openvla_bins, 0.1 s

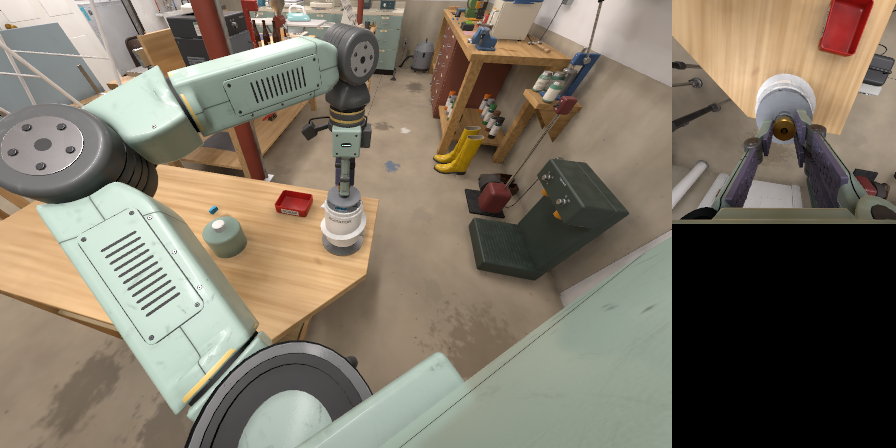R 20 -95 525, 0 66 75, 3 -75 66, 26. Base. Camera 548, 0 -66 -75

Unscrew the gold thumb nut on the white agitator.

128 128 128 128 128 128 77 128 128 128
